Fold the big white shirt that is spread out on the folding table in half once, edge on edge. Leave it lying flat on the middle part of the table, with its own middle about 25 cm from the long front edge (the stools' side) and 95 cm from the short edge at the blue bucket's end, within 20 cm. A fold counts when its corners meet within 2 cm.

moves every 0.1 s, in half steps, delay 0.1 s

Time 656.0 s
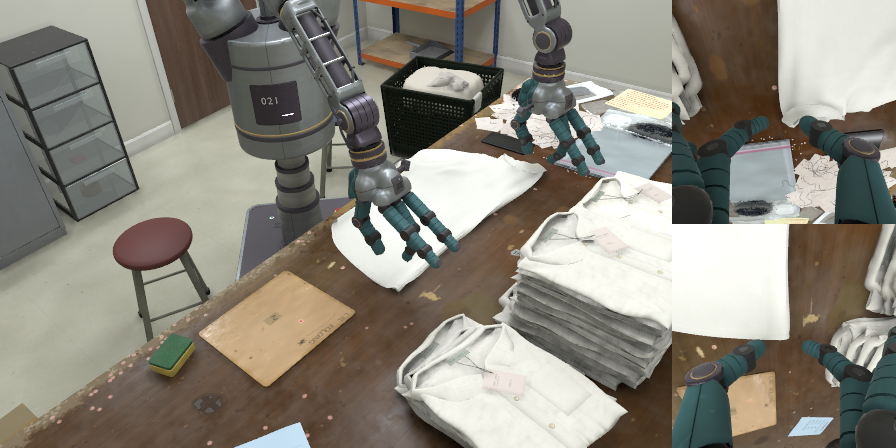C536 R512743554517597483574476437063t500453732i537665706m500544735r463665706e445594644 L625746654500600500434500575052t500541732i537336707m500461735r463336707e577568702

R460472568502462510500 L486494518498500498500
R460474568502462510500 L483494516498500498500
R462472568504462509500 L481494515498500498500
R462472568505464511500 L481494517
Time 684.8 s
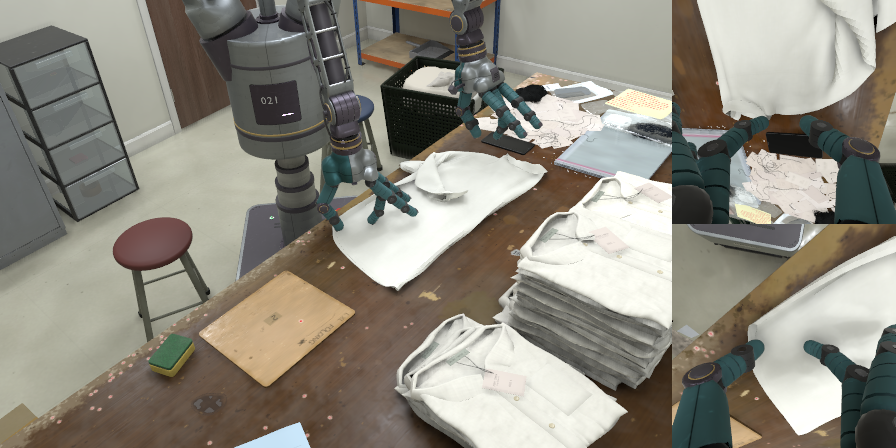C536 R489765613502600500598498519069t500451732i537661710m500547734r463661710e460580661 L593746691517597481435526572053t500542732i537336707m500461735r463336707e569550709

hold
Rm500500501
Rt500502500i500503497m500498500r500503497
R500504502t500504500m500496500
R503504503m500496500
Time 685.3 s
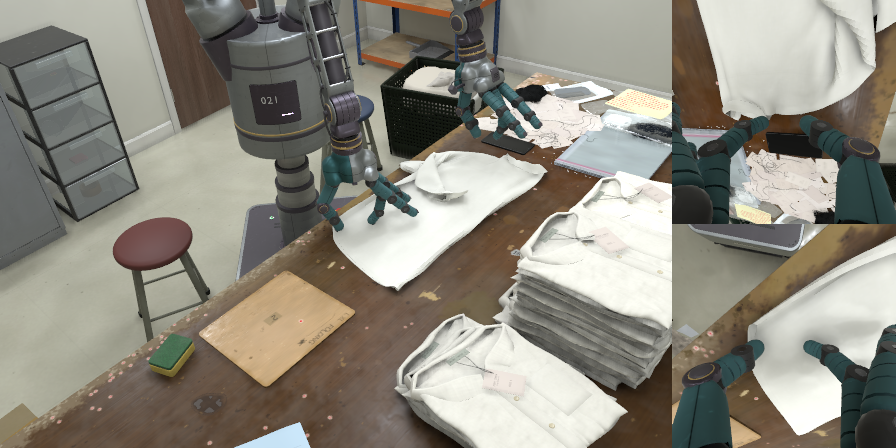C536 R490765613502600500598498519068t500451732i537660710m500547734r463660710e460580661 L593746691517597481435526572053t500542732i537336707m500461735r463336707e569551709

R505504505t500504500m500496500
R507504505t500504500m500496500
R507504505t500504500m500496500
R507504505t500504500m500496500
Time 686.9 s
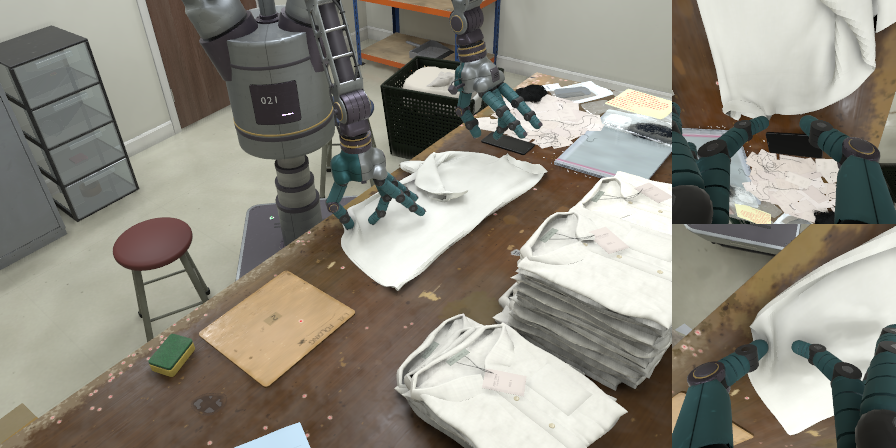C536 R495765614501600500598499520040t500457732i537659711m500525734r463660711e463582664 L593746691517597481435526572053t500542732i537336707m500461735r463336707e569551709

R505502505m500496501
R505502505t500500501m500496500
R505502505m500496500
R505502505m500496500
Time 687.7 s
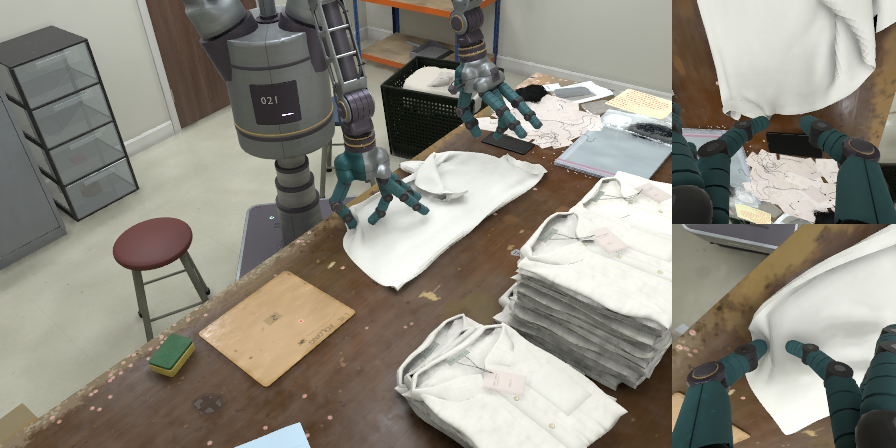C536 R498764615501600500598499520030t500456732i537659711m500514734r463660711e464582665 L593746691517597481435526572053t500542732i537336707m500461735r463336707e569550709

hold
Rm500495500
Rm500495500
Rm500495500
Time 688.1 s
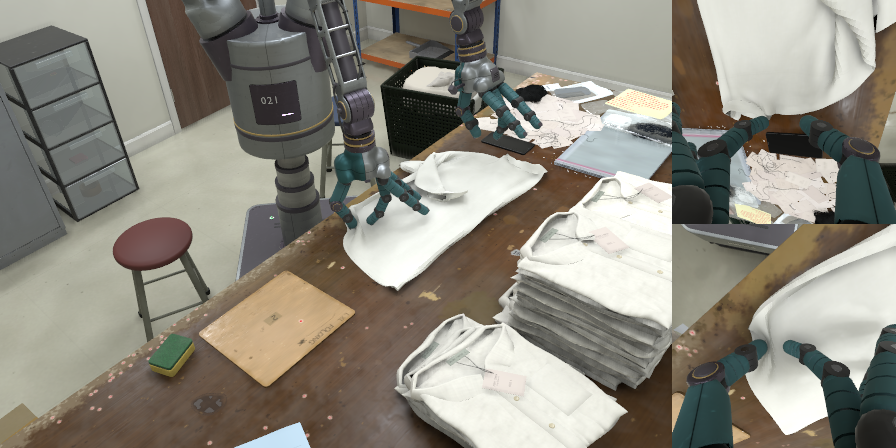C536 R498764615501600500598499520026t500456732i537659711m500510735r463660711e464582665 L593746691517597481435526572053t500542732i537336707m500461735r463336707e569550709

Rt500506499i500504496m500494498r500504496
R498502502t500515496i500500499m500483491r500500499
Rt500523494i500495504m500473485r500495504
Rt500522493i500492507m500474485r500492507
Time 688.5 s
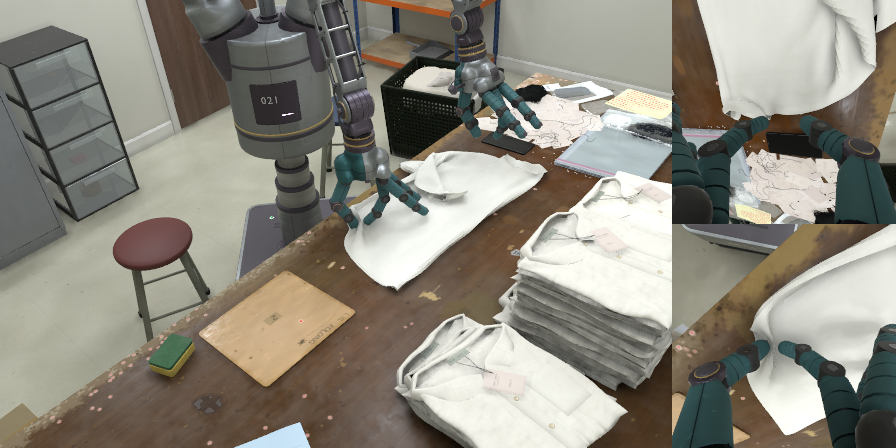C536 R498765615501600500598499520006t500464730i537656714m500498730r463656714e464582665 L593746691517597481435526572053t500542732i537336707m500461735r463336707e569550709

Rt500517495i500492506r500492506
Ri500494504r500494504
Ri500494504r500494504
Ri500494504m500479489r500494504
Ri500493504r500493504
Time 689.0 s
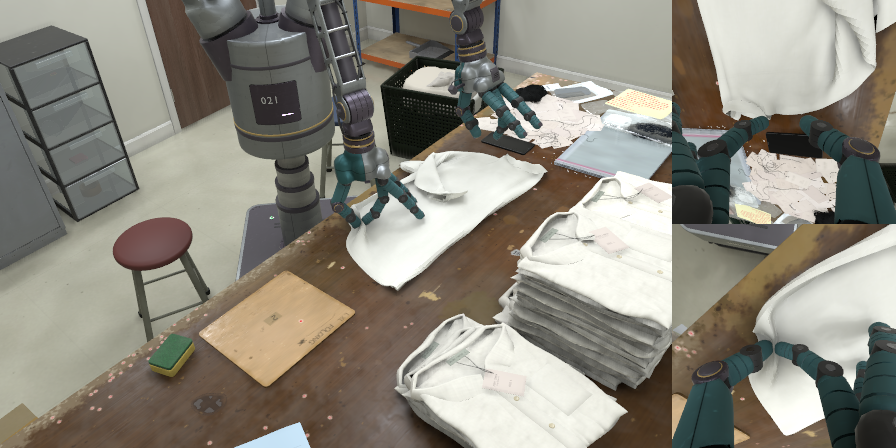C536 R498765615502600500598498520000t500467730i537644722m500496729r463644722e464582665 L593746691517597481435526572053t500542732i537336707m500461735r463336707e569550709

R498496502t500517495
Ri500495503r500495503e507508505
Rt500518494i500494503r500494503
Ri500494503m500479488r500494503
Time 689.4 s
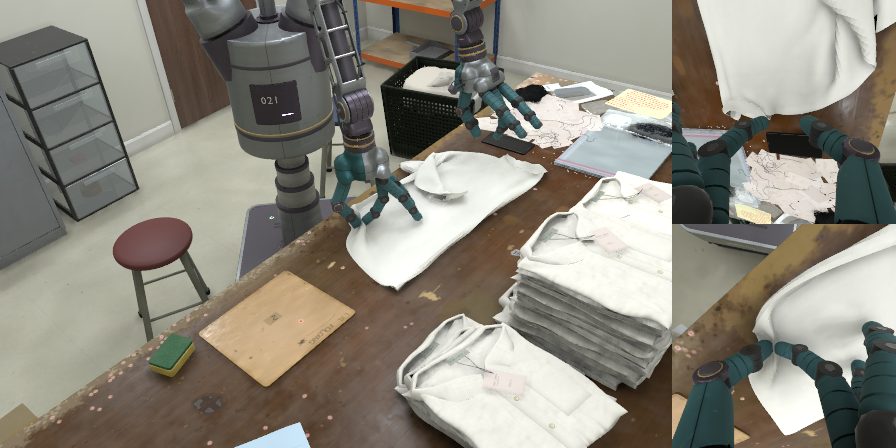C536 R498765615502600500598498520000t500467730i537638726m500495729r463638726e464582665 L593746691517597481435526572053t500542732i537336707m500461735r463336707e569550709

Ri500496502
Ri500496502r500496502
Ri500496502r500496502
Rr500496502
Ri500497501r500497501
Rr500498501
Ri500498501r500498501
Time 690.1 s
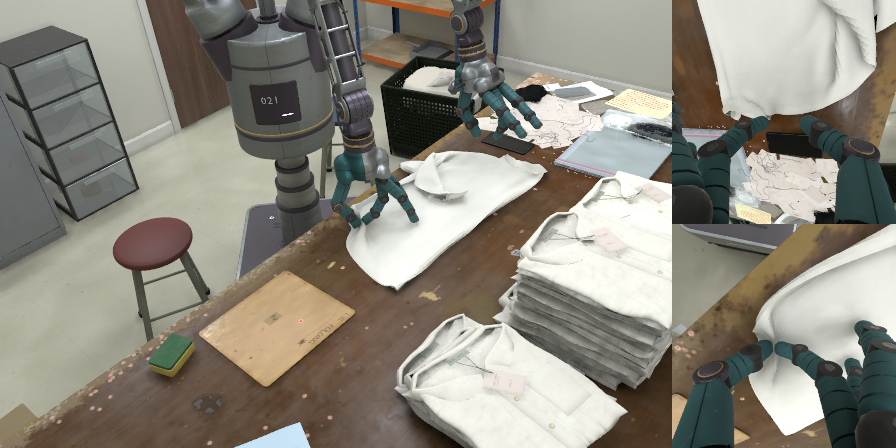C536 R498765615502600500598498520000t500467730i537626732m500495729r463626732e465582665 L593746691517597481435526572053t500542732i537336707m500461735r463336707e568550709

Ri500497501r500497501
Rr500498500
R498492502500500498500
R501478504501500494500r500499500
R505462503502500489500
R511454504503500487500
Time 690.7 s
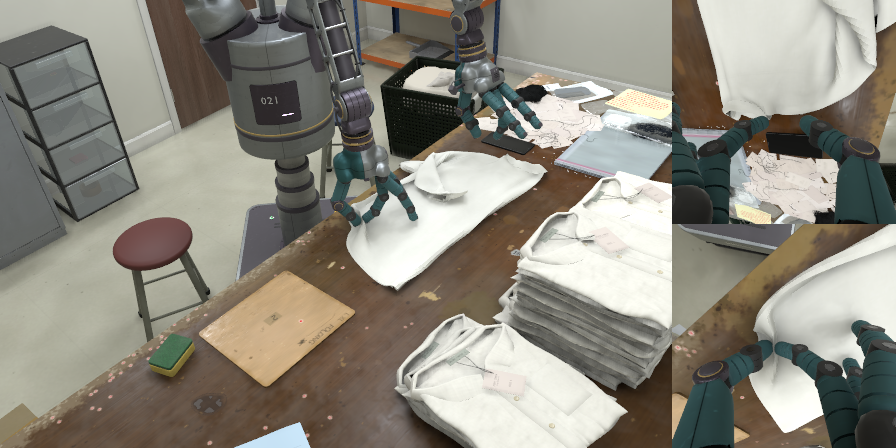C536 R498762615504600500598496520000t500467730i537624732m500495729r463624732e463581665 L593746691517597481435526572053t500542732i537336707m500461735r463336707e568550709

R517452504505500487500
R524456505505500487500
R528460504503500487500
R534464507504500489500
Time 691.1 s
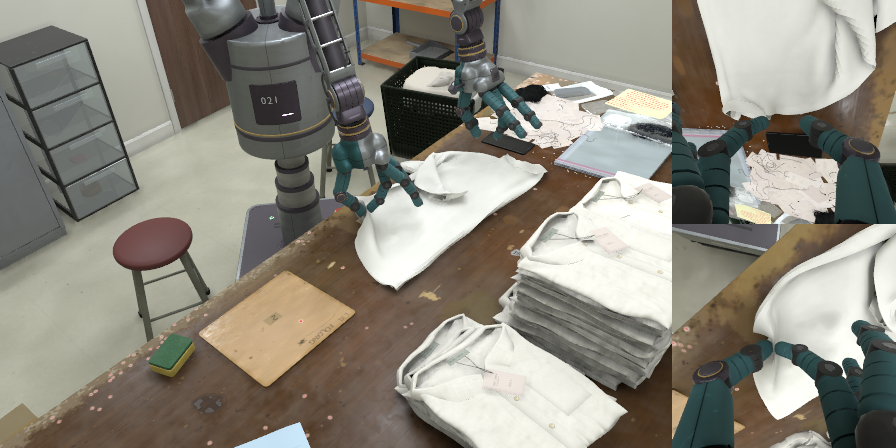C536 R503753615514599502597486520000t500467730i537624732m500495729r463624732e455572660 L593746691517597481435526572053t500542732i537336707m500461735r463336707e568550709

R538468506504500489500
R543474509504500489500
R541480507504500489500
R536484506502500489500
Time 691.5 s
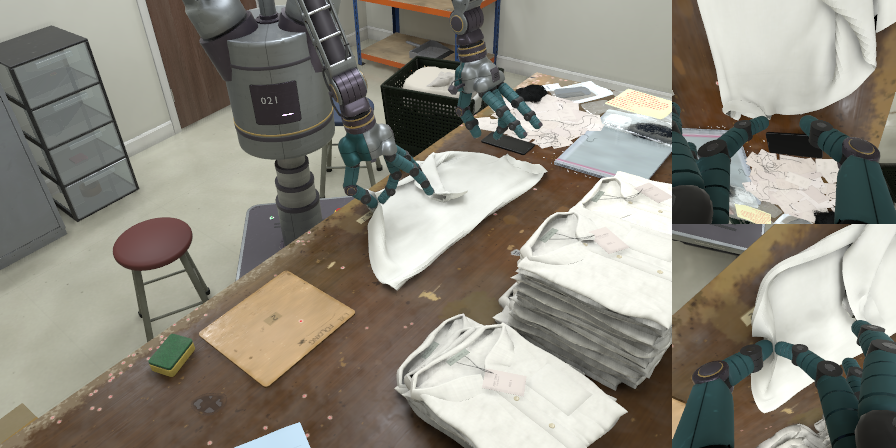C536 R513747617522598504596478519000t500467730i537624732m500495729r463624732e450569658 L593746691517597481435526572053t500542732i537336707m500461735r463336707e568550709

R526488504502500491500
R513492505
hold
hold
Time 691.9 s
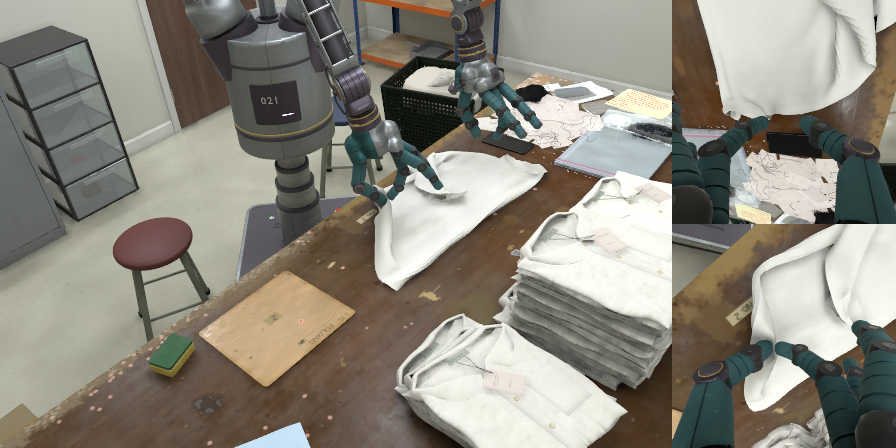C536 R517746617525597505595475519000t500467730i537624732m500495729r463624732e448569657 L593746691517597481435526572053t500542732i537336707m500461735r463336707e568550709

hold
R498496500500500498500
hold
R498496502
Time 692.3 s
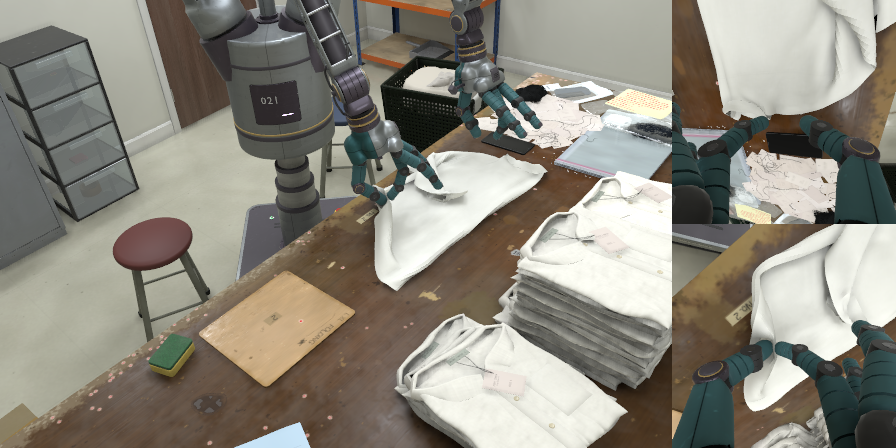C536 R517746617525597505595474519000t500467730i537624732m500495729r463624732e448569656 L593746691517597481435526572053t500542732i537336707m500461735r463336707e568550709

hold
R500496502500502500500
R514498499500506500500
R529502493500512502500
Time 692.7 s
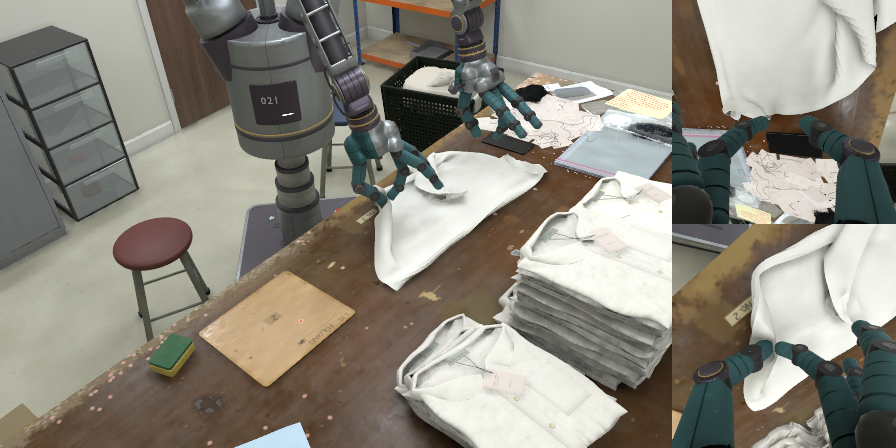C536 R517746617526597505595474518000t500467730i537624732m500495729r463624732e448569656 L593746691517597481435526572053t500542732i537336707m500461735r463336707e568550709

R541506491498516502500
R544508488498516502500
R545512490498516502500e557538534
R544514486496516501500
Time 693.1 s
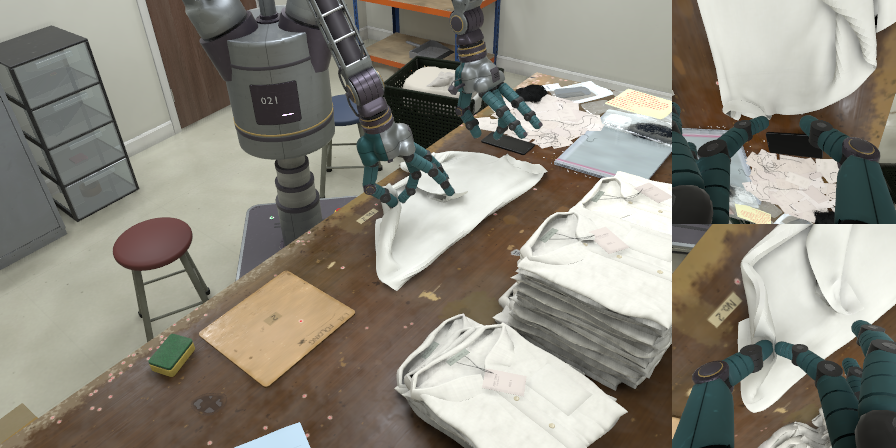C536 R526748615524597503597476507000t500467730i537624732m500495729r463624732e455574660 L593746691517597481435526572053t500542732i537336707m500461735r463336707e568550709

R542518488496516501500
R540520487497516503500
R537522490498514502500
R533520491496512501500
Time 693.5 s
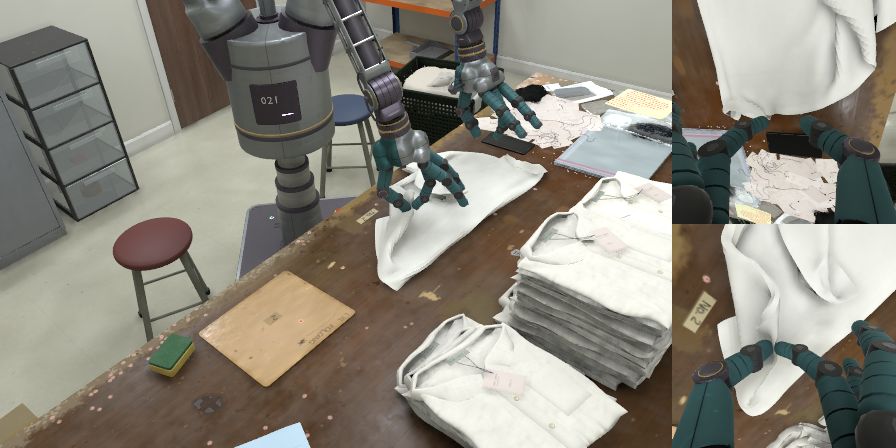C536 R534753612521598500598479496000t500467730i537624732m500495729r463624732e465582666 L593746691517597480435526572053t500542732i537336707m500461735r463336707e569550709

R517512494
hold
R497496503498500498500
hold
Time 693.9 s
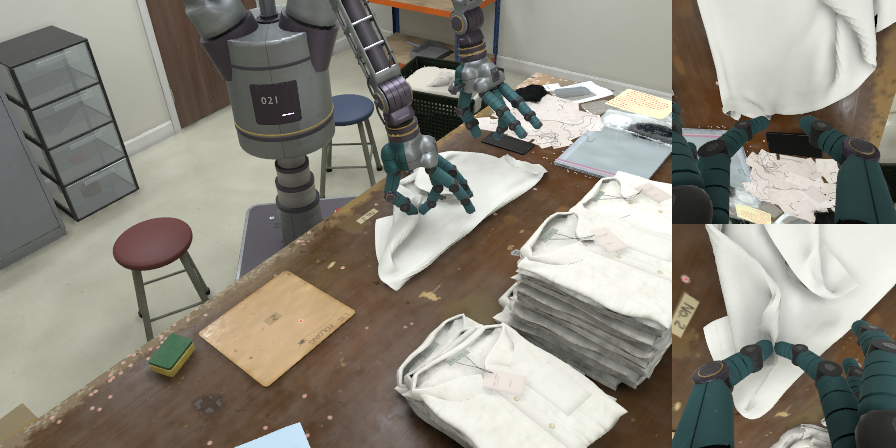C536 R538756610521598498598479492000t500467730i537624732m500495729r463624732e470587669 L593746691517597481435526572053t500542732i537336707m500461735r463336707e568550709

R498496502
hold
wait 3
R498496500
hold
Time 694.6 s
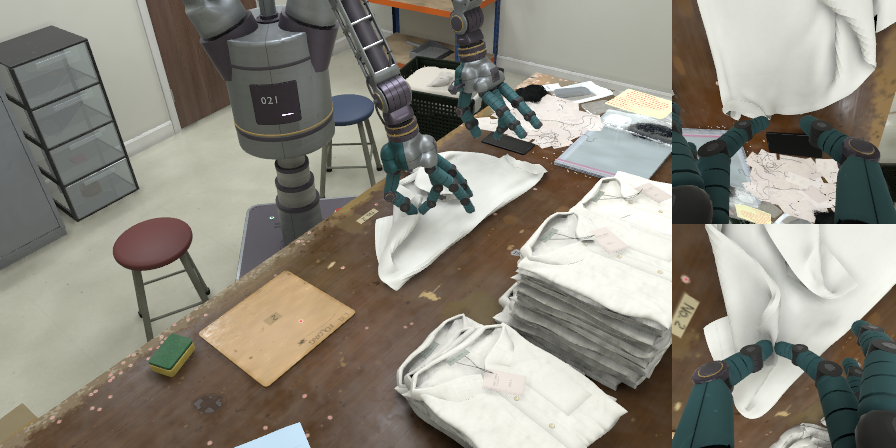C536 R538756611521598498597479492000t500467730i537624732m500495729r463624732e469587669 L593746691517597481435526572053t500542732i537336707m500461735r463336707e569550709

hold
hold
R482490502501502504500
R467484501502504510500
R457480499501504514500
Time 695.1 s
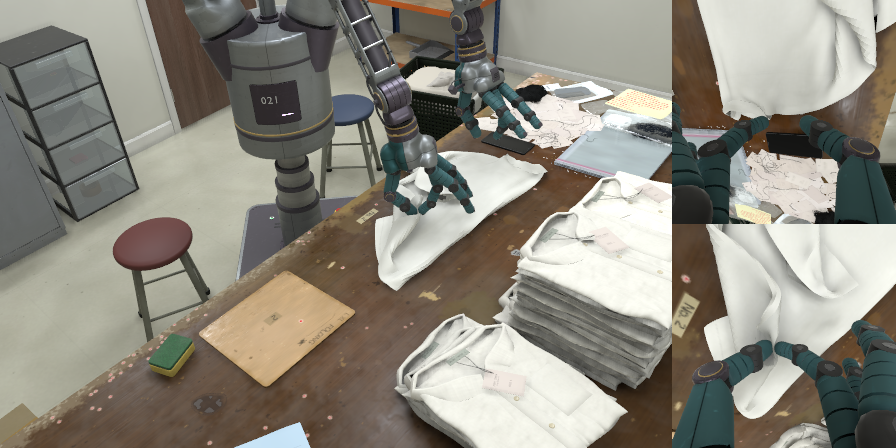C536 R537756610520598498598480492000t500467730i537624732m500495729r463624732e470587670 L593746691517597481435526572053t500542732i537336707m500461735r463336707e568550709

R454482498502504516500
R451486499502504516500
R451490499501504514500
R449494499500502510500e510506510
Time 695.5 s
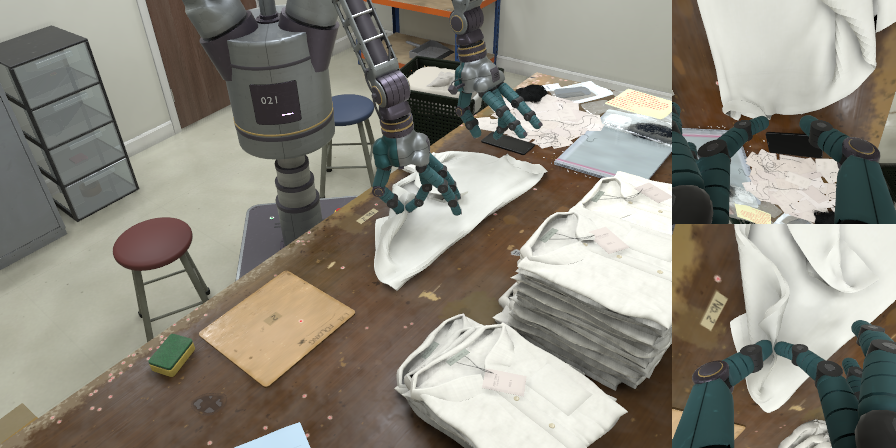C536 R528753610510599499599490489000t500467730i537624732m500495729r463624732e471585673 L593746691517597481435526572053t500542732i537336707m500461735r463336707e569550709

R449498499500500508500
R449502499
R447506500501500504500
R447508502501502504500
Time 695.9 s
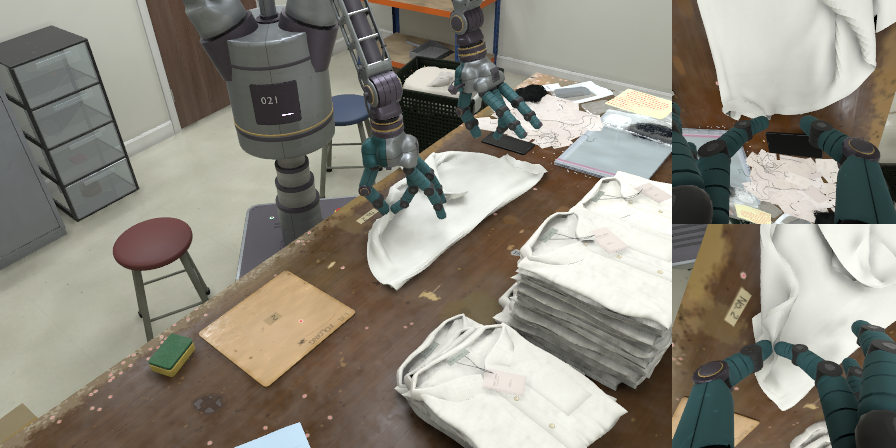C536 R517753610505600499599495488000t500467730i537624732m500495729r463624732e471583674 L593746691517597481435526572053t500542732i537336707m500461735r463336707e568550709

R449510501
R455508502500500502500
R463506500
R478502501
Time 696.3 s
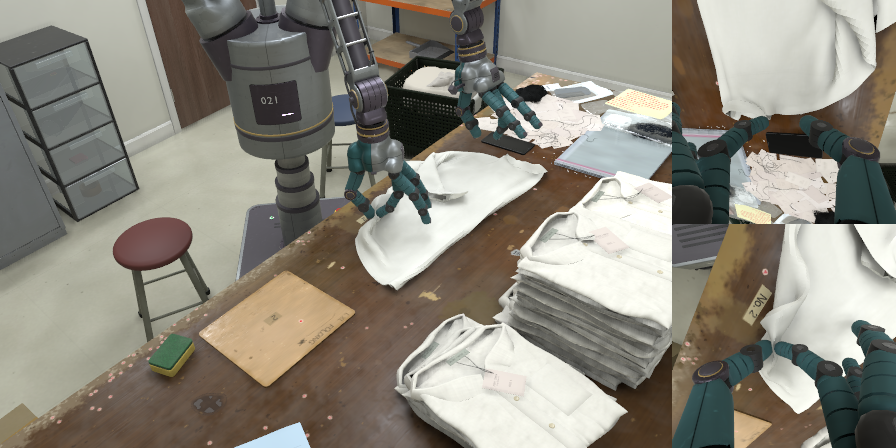C536 R508756610504600499599496488000t500467730i537624732m500495729r463624732e468581670 L593746691517597481435526572053t500542732i537336707m500461735r463336707e569550709

R490498502
hold
hold
hold
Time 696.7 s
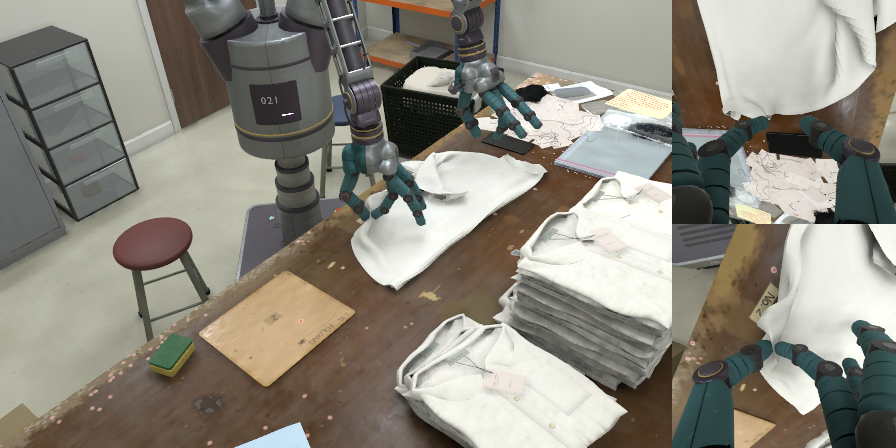C536 R505756609504600499599496488000t500467730i537624732m500495729r463624732e467580669 L593746691517597481435526572053t500542732i537336707m500461735r463336707e569550709

hold
hold
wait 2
R480498504500498500500
R461502507500494502500e494500493
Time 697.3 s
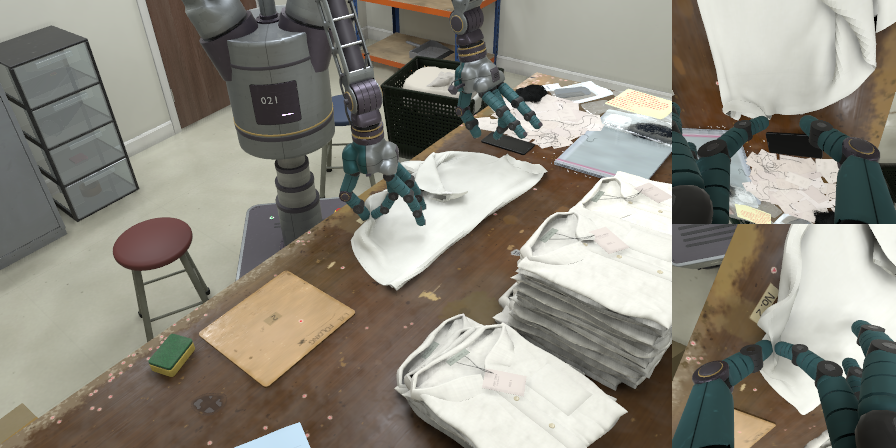C536 R505756609503600499599497488000t500467730i537624732m500495729r463624732e467580669 L593746691517597481435526572053t500542732i537336707m500461735r463336707e568550709

R443506509500492502500e487496487
R438510508500490502500e483498481
R436516508500488502500
R441520509501488504500
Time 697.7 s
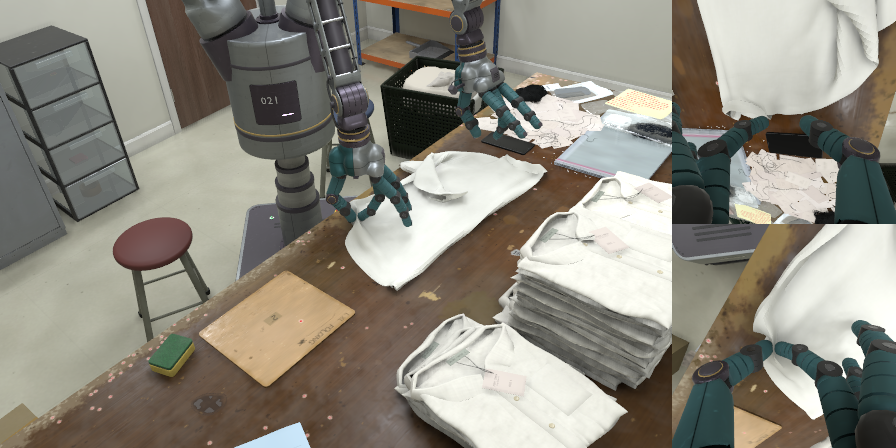C536 R494759611502600500600498494000t500467730i537624732m500495729r463624732e464578667 L593746691517597481435526572053t500542732i537336707m500461735r463336707e568550709

R451522509501490506500
R465518508501492504500
R480510504
R490500502498498502500
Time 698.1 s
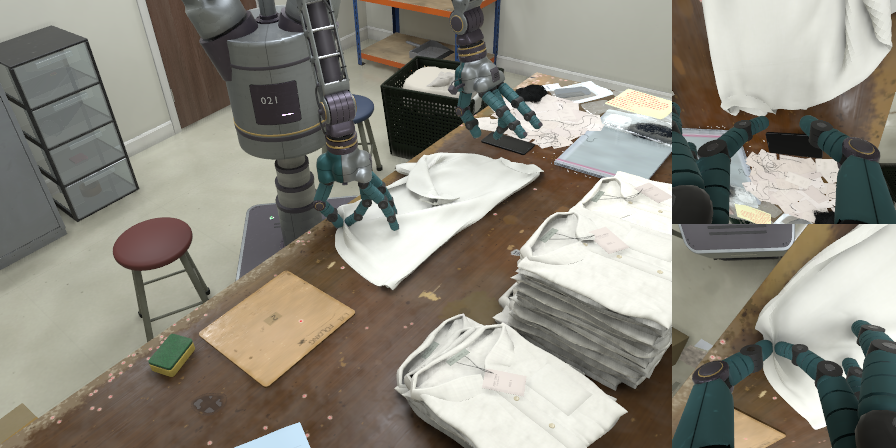C536 R485764612501600500600499502000t500467730i537624732m500495729r463624732e460579662 L593746691517597481435526572053t500542732i537336707m500461735r463336707e569551709

hold
hold
hold
hold
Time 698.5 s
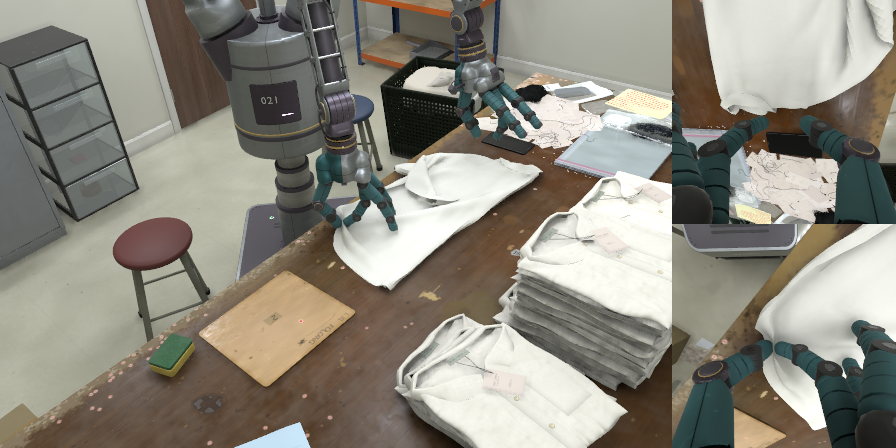C536 R485764612500600500600500502000t500467730i537624732m500495729r463624732e461579663 L593746691517597481435526572053t500542732i537336707m500461735r463336707e569550709

hold
R498496502500500498500t500515495i500506497m500487492r500506497
R498494502t500505499i500522488m500512501r500521489
Rt500496501i500522488m500534505r500535479
R498494502t500492502i500527482m500536505r500527483
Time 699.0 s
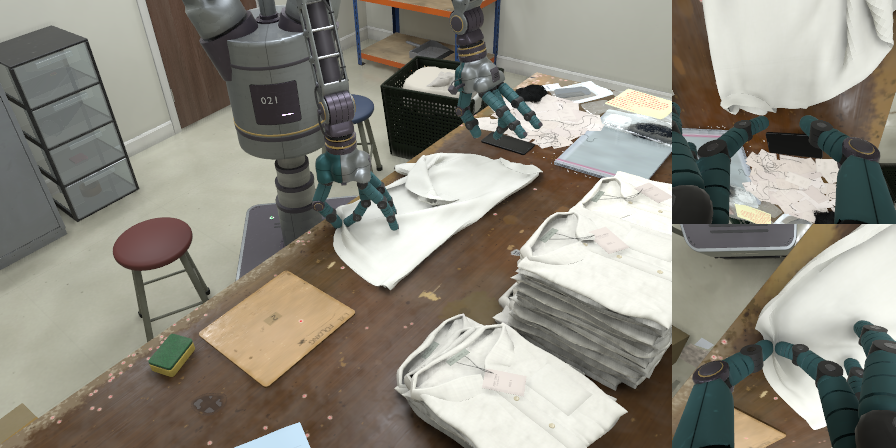C536 R485763612500600500600500502001t500468730i537631729m500498729r463631729e460579662 L593746691517597481435526572053t500542732i537336707m500461735r463336707e569550709

R498494502i500521485m500533504r500520485
R498488502i500517487m500516501r500510492
R498482500m500506500
R500474500
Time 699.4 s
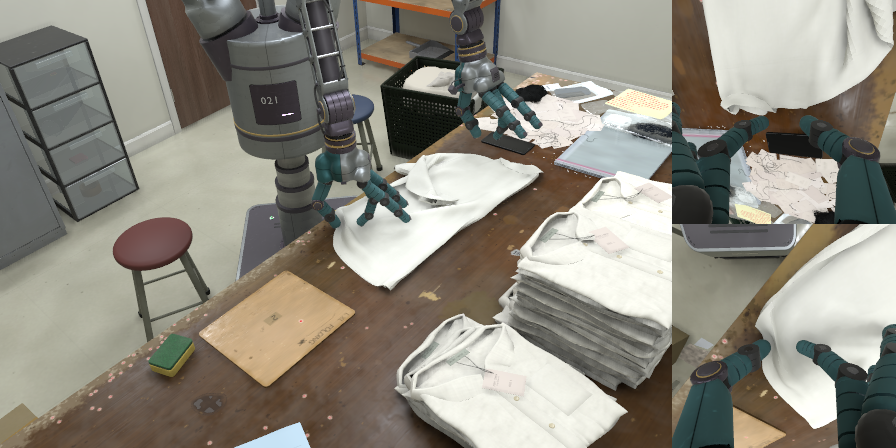C536 R485762612500600500600500502048t500461732i537663708m500537734r463664707e460577663 L593746691517597481435526572053t500542732i537336707m500461735r463336707e569550709

R500470498
R505470495500498500500r500502498
R508474490r500502498
R511478485500498500500
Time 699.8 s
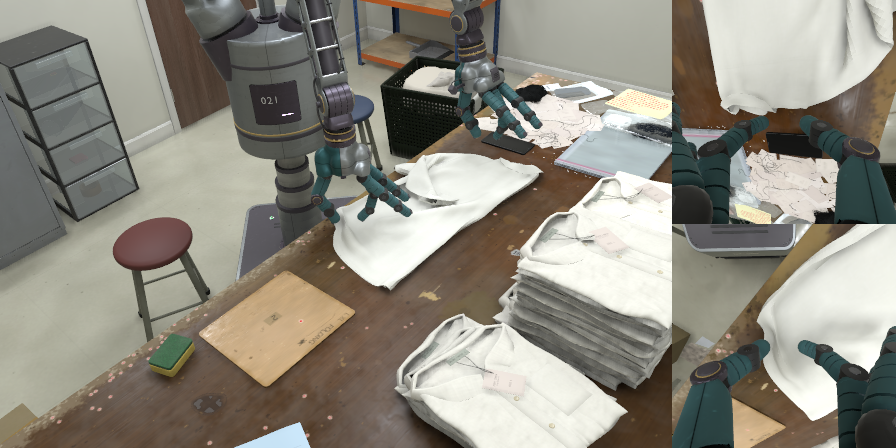C536 R485758611501600499600499502048t500461732i537664707m500537734r463662708e459574664 L593746691517597481435526572053t500542732i537336707m500461735r463336707e569550709

R510482481502496498500r500503497
R511488483
R507492486500498498500
R505494495
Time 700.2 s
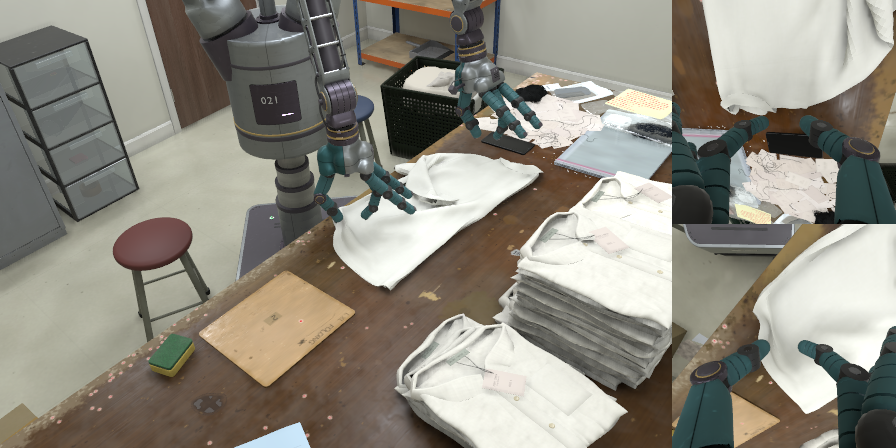C536 R488754608501600500600499505048t500461732i537664707m500537734r463662709e458574663 L593746691517597481435526572053t500542732i537336707m500461735r463336707e569550709

hold
hold
hold
hold
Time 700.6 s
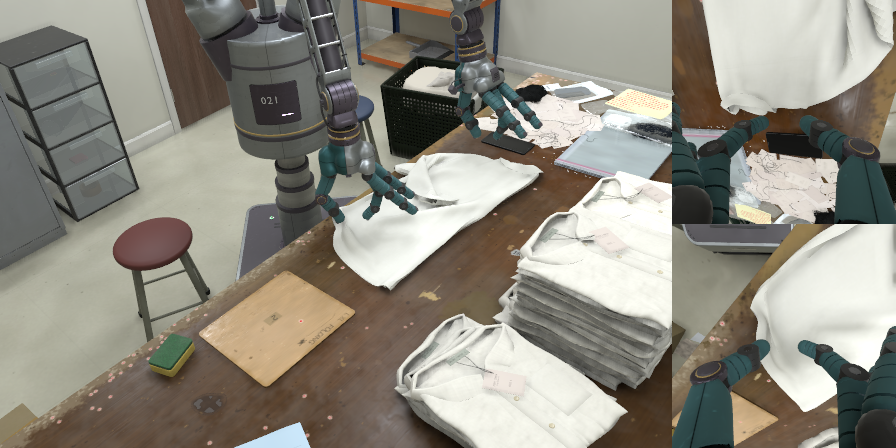C536 R489754607502600500600498505048t500461732i537664707m500537734r463662709e458574663 L593746691517597481435526572053t500542732i537336707m500461735r463336707e569550709

R509506504
R522516505
R528524508e528540508
R526526506e526538508
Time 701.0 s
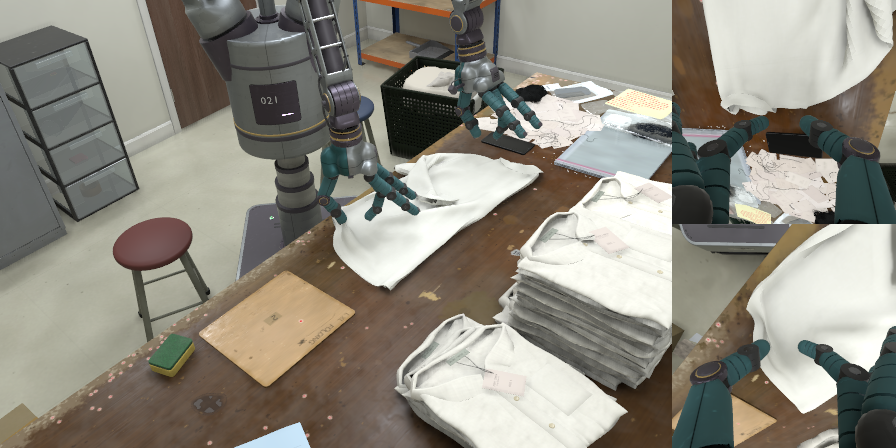C536 R491756607502600500600498505048t500461732i537664707m500537734r463662709e459576663 L593746691517597481435526572053t500542732i537336707m500461735r463336707e569550709

R507526505e514532499
R486528503
R472522502
R472514502
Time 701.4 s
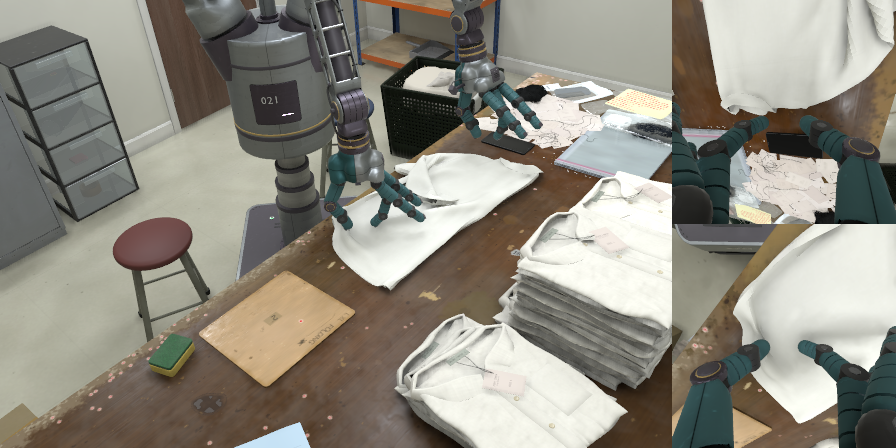C536 R493762608501600500600499505048t500461732i537664707m500537734r463662709e462582663 L594746691517597481435526572053t500542732i537336707m500461735r463336707e568550709

R482504500
hold
hold
hold
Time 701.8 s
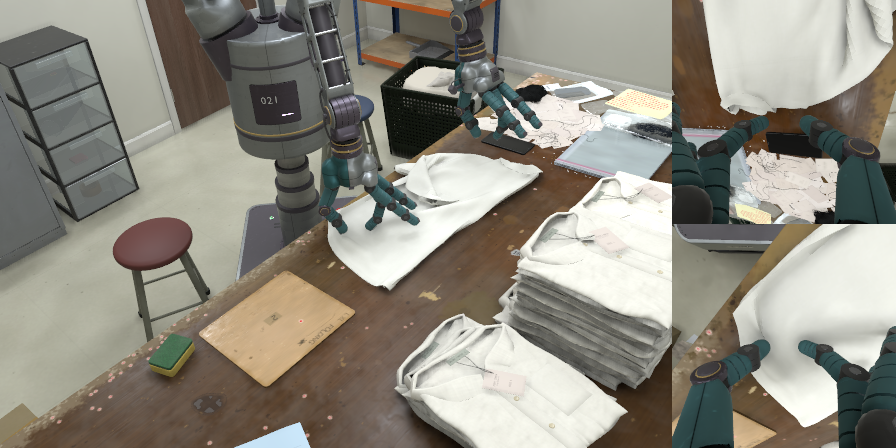C536 R490764608502600500600498505049t500461732i537664707m500538734r463662709e460582661 L593746691517597481435526572053t500542732i537336707m500461735r463336707e569550709

Rm500499500
Rt500505500m500496500r500503497
R499500504t500510500m500490500
R501500504t500512500m500488500
Rt500505500m500488500
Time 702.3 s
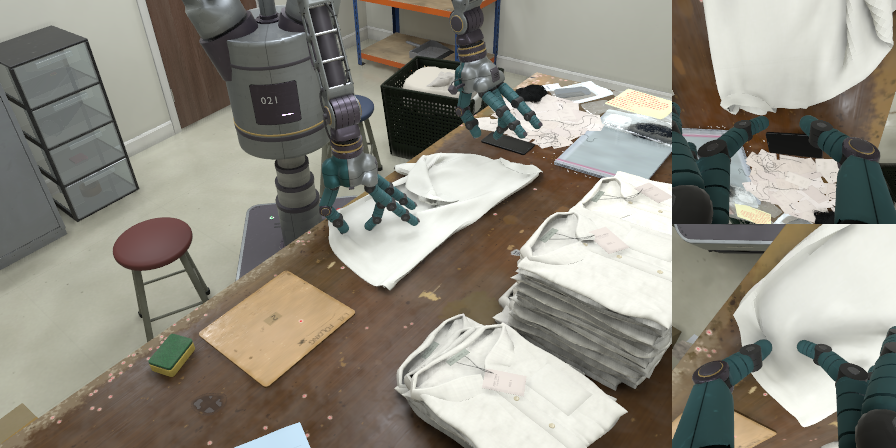C536 R490764608502600500600498505039t500466732i537664707m500533735r463661710e460582661 L593746691517597481435526572053t500542732i537336707m500461735r463336707e569550709

R500500502t500505500m500495500
R500500502t500501500m500499500
R501500504t500508498i500498501m500490497r500502498
R503500503t500515495i500494505m500478492r500497502
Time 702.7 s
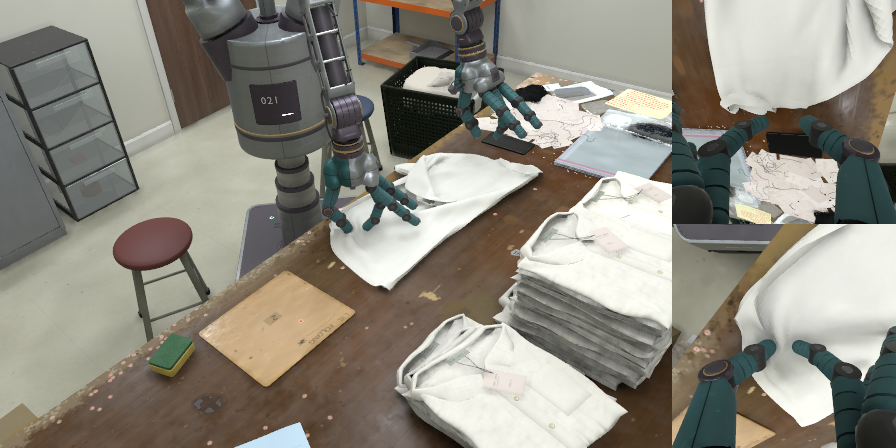C536 R491764608502600500600498505027t500472732i537664707m500526735r463660710e461582661 L593746691517597481435526572053t500542732i537336707m500461735r463336707e569550709

Rt500520493i500489509m500471488r500492506
R502498502t500515495i500490508m500480492r500490508
R502496502t500507498i500491506m500493498r500492506
Rt500503500i500494504m500499501r500496503
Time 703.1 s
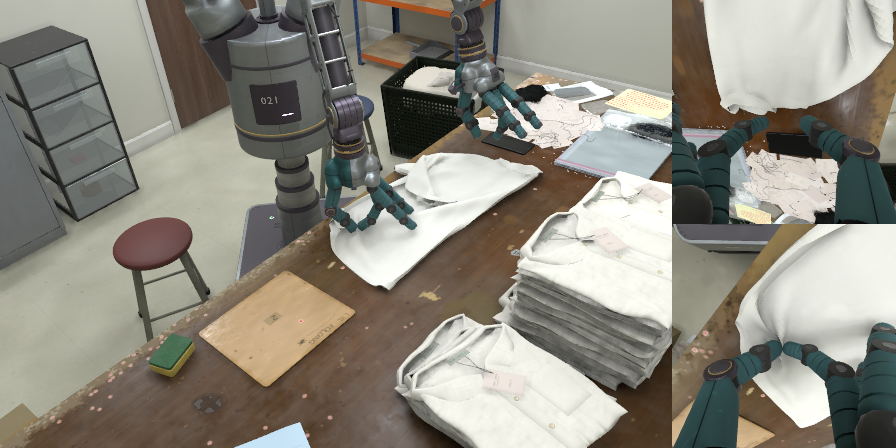C536 R491765608502600500600498505000t500483729i537648720m500510729r463647721e461583662 L593746691517597481435526572053t500542732i537336707m500461735r463336707e569550709

Rt500501501i500497502m500502502r500497502
Rt500500501m500503502r500498501
Rt500499501i500505496m500503502r500501499
Ri500508494m500504502r500504497
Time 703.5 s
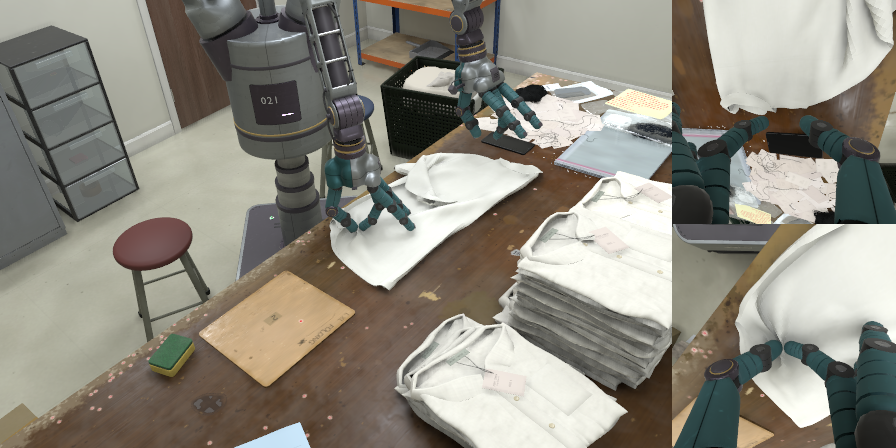C536 R492765608502600500600498505002t500483730i537639726m500513731r463642724e461583662 L593746691517597481435526572053t500542732i537336707m500461735r463336707e569550709

Rt500499501i500511492r500504497
Ri500514490r500504497
Rt500499501i500515489m500502501r500504497
Ri500513490
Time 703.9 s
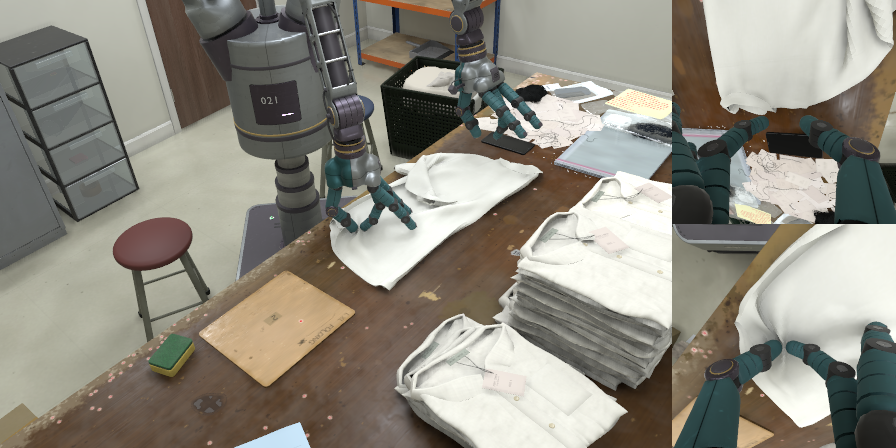C536 R492765608502600500600498505005t500482731i537644723m500516733r463647721e461583662 L593746691517597481435526572053t500542732i537336707m500461735r463336707e569550709

Ri500511491r500504497
Ri500510492r500505496
R498492500500500498500t500503499i500510492m500495498r500505496
R500480500501500494500t500509497i500506495m500485494r500499500
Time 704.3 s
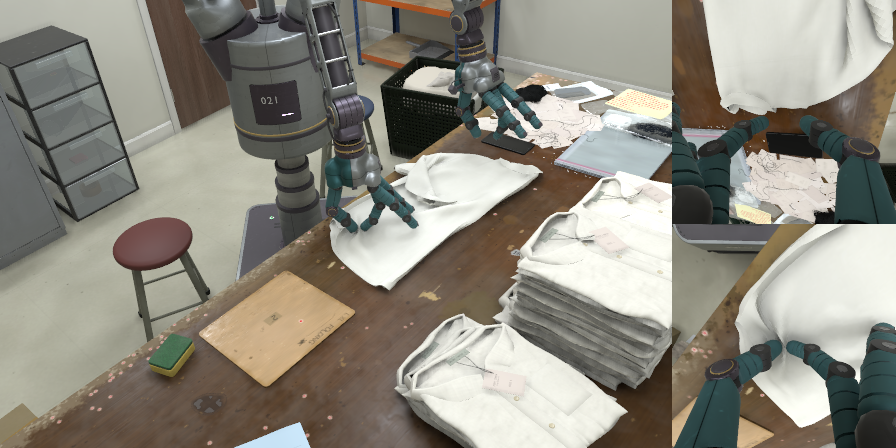C536 R492764608502600500600498505005t500482731i537652717m500516733r463652716e461582662 L593746691517597481435526572053t500542732i537336707m500461735r463336707e569550709

R502466498500500492500t500517493i500500499m500474488r500492505
R501456496501500487500t500518492i500495503m500474488r500489507
R505450493501500485500i500495503r500489507
R505450493502500483500i500498501r500489507
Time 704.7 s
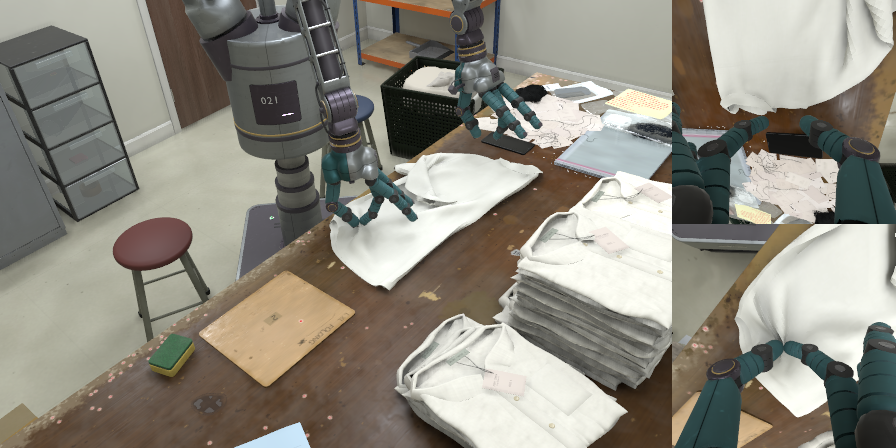C536 R493758607508600499600492505000t500485730i537644723m500512732r463644721e456577659 L593746691517597481435526572053t500542732i537336707m500461735r463336707e569550709

R507450494502500483500t500518492i500502499m500474487r500489506
R505452493502500483500i500504497r500489506e440472469
R506454492502500483500i500504497r500490505
R507462494503500485500r500492504
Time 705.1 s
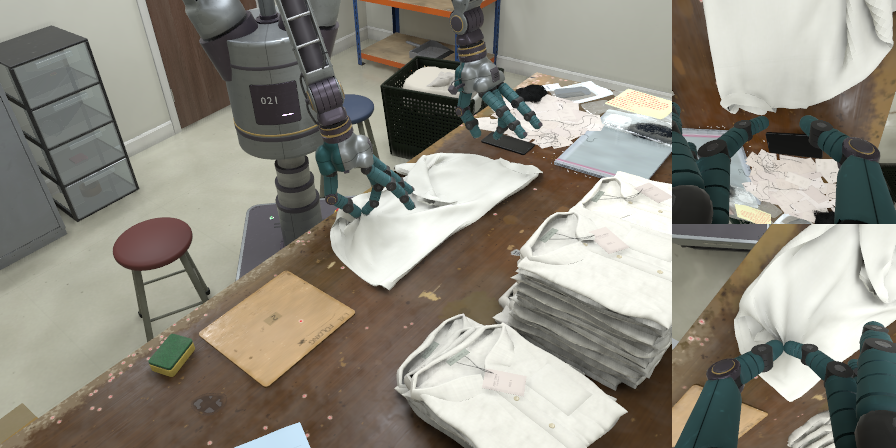C536 R495748605520598500598480505000t500485730i537639726m500512732r463631729e443568653 L593746691517597481435526572053t500542732i537336707m500461735r463336707e569551709

R505470497504500489500
R500484500
hold
hold
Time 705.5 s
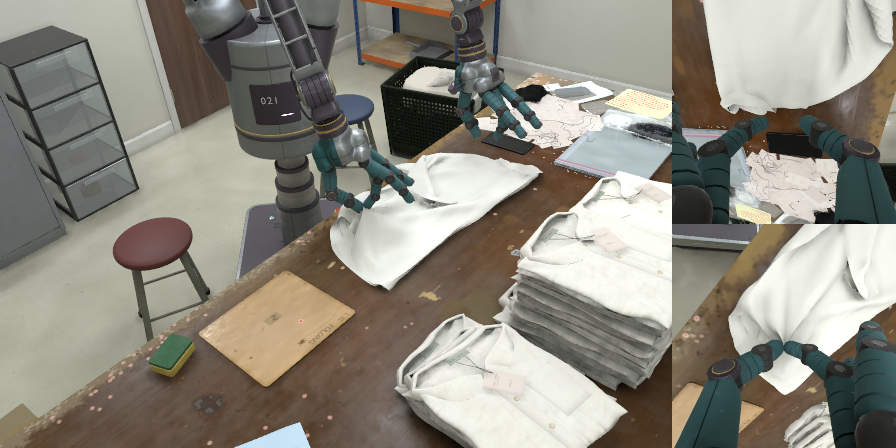C536 R496743604525597501597475505000t500485730i537635728m500512732r463625732e435565650 L593746691517597481435526572053t500542732i537336707m500461735r463336707e569551709

hold
hold
hold
Rr500499500
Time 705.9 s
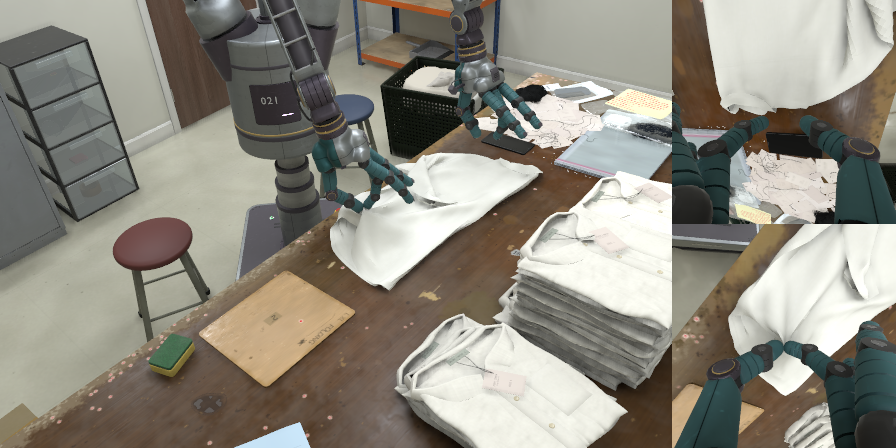C536 R496744604526597501597474505000t500485730i537635729m500512732r463625732e434565649 L593746691517597481435526572053t500542732i537336707m500461735r463336707e569551709

hold
R499498504
hold
hold
